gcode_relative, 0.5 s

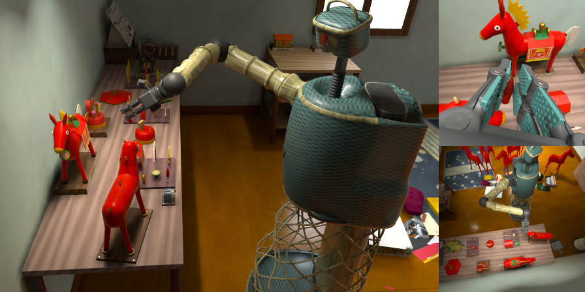R 828 -37 410, 81 0 -59, -15 -96 -22, 15. Base. Camera 408 1312 1153, 3 -84 -54, -100 -7 4

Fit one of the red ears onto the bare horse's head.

G91 G1 X9.2 Y86.4 Z8.8 A-8.7 B-9.4 C12.9 S8.7
